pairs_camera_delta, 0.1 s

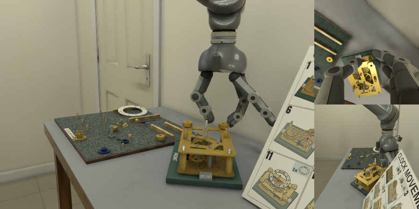R 156 30 660, 0 97 22, 89 10 -44, 30, tips 0 -25 175, 30 24 178, 0 29 179, -30 125 157. Base. Camera 267, 1 -97 -22

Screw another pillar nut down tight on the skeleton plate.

position x=-11 y=+7 z=-20 rotation rx=-0.1 ry=+0.1 rz=+0.5 grip=-12 thumb thumb_x=+0 thumb_y=-2 thumb_z=+0 index index_x=+0 index_y=+0 index_z=+0 middle middle_x=+0 middle_y=-5 middle_z=-1 | base forward=+0 left=+0 turn_left=+0.0
